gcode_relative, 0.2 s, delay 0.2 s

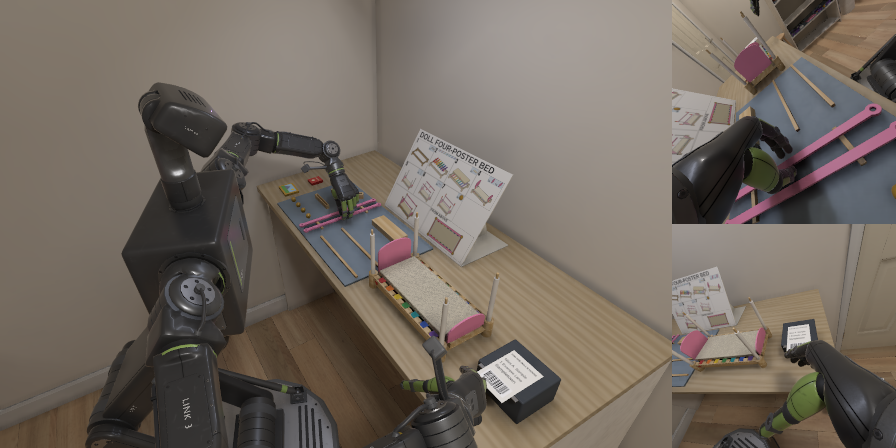R 448 -286 180, -25 71 -66, 97 18 -18, 96, tips 15 -12 123, 21 106 124, 4 106 125, -13 107 122, -28 104 102. L 362 497 32, 1 -4 -100, -38 93 -4, 18, tips 15 -30 124, 23 -63 125, 6 -63 125, -10 -40 66, -21 -39 60. Base. Camera 271 -718 839, 4 82 -57, 99 -10 -7

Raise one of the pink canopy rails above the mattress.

T2 G91 G1 X-0.1 Y0.1 Z-0.4 A0.0 B0.0 C0.0 S18.0
